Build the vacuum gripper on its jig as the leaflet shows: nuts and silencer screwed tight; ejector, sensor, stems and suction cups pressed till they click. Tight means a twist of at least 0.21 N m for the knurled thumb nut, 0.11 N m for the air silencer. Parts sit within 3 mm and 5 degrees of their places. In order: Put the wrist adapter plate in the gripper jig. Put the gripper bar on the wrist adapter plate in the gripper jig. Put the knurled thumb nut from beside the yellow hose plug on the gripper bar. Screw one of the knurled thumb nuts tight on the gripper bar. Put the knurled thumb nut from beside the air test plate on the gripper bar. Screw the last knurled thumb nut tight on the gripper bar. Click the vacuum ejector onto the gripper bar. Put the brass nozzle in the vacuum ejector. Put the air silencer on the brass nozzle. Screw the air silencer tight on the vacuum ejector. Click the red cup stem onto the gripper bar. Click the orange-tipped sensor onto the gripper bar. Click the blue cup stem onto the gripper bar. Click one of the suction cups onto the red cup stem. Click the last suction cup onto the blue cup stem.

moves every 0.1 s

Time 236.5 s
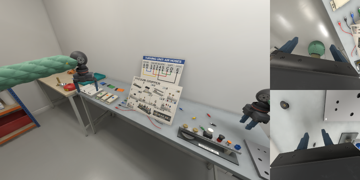C530 R679625343499600500465499406044e687601221 L419584384500600500599500515110e330546296

R555513521501503499500e505488518
R549513519501503499500e505487519
R542513516e505486518
R533512512500501499500
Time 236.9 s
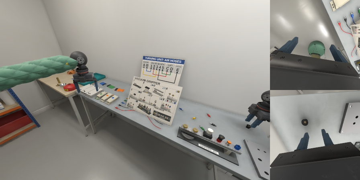C530 R699631351499600500462500408044e689597226 L419584384500600500599500515110e329546296

R523510508500501499500
R516507506
R511504504
R506502502
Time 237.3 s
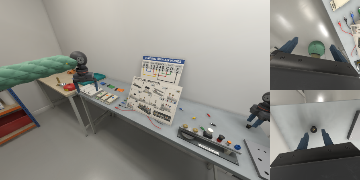C530 R707635354499600500461500408044e689595229 L419584384500600500599500515110e329546296

R503501500
R500500499
R499499499
hold
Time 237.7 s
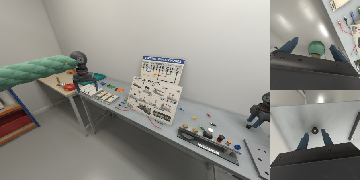C530 R708636354500600500461500408044e690595229 L419584384500600500599500515110e329546296

hold
R498503499
R498509499
R498515499
R499517499
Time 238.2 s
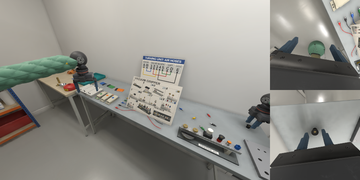C530 R708639354500600500461500408044e689595229 L419584384500600500599500515110e329546296

R499514499
R499509499
hold
hold
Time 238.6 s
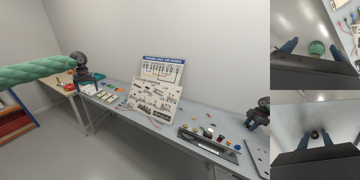C530 R708645354500600500461500408044e689596229 L419584384500600500599500515110e329546296

R499498499
R499498499500500500475
hold
R500498499
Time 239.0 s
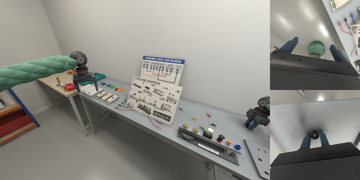C530 R708645354500600500461500408024e689596229 L419584384500600500599500515110e329546296

hold
hold
hold
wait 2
R499498499501500499490
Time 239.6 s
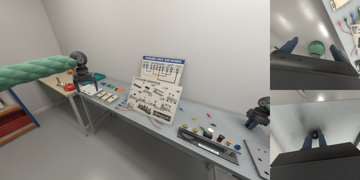C530 R708645354500600500461500408021e689596229 L419584384500600500599500515110e329546296

R499498499501500499490e502493504
R499498498500500500490e502493505
hold
hold
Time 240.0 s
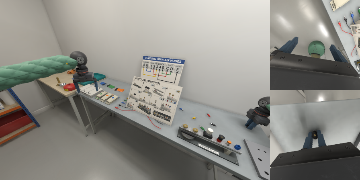C530 R708645354500600500461500408017e689596229 L419584384500600500599500515110e329546296

hold
R499498499500500500505
hold
hold
hold
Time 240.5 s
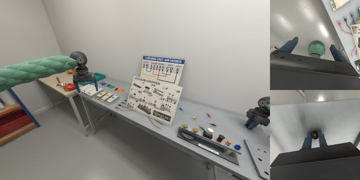C530 R708645354500600500461500408022e689595229 L419584384500600500599500515110e329546296

R499498499
hold
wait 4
R498491499
R496484497
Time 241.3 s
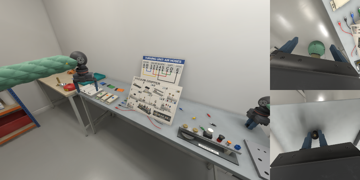C530 R708643354500600500461500408023e689595229 L419584384500600500599500515110e329546296

R487478491
R477477485
R467476479e498505487
R461477476
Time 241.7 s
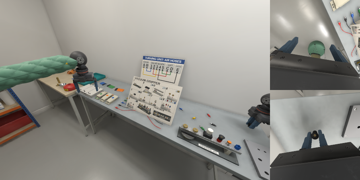C530 R700636349500600500461500408023e688598224 L419584384500600500599500515110e329546296

R455478472
R450478470e494512483
R447479468e494511484
R445480466e495508483
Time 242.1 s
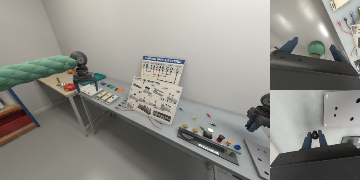C530 R677626336501600500461501408023e685604215 L419584384500600500599500515110e330546296

R444481465e495508485
R444481465e495509488
R444483465e495509490
R444484466e496507492
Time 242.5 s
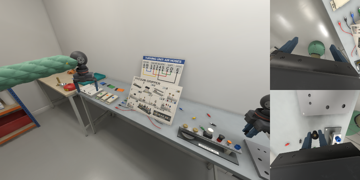C530 R658620324501600501461501408023e683609208 L419584384500600500599500515110e330546296

R450489469e497504494
R455494472
R466501478
R476503485
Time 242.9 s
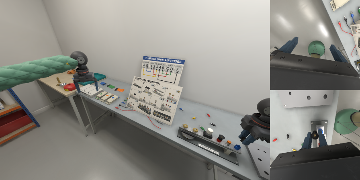C530 R639618313501600500461501408023e681612205 L419584384500600500599500515110e330547297

R483503490
R488501492
R492501495
R496502497
